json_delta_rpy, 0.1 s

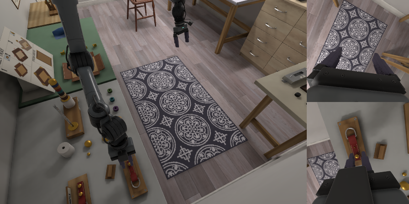R 340 -717 62, 15 -28 -95, -88 -47 0, 24. L 515 183 75, 27 -26 -93, -66 -75 2, 94. Camera 491 -874 741, -11 58 -80, 99 17 -2

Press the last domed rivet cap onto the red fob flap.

{"right": {"position": {"x": -19.7, "y": 1.6, "z": 1.7}, "rotation": {"roll": 0.0, "pitch": 0.0, "yaw": -4.0}, "grip": 0.28}}
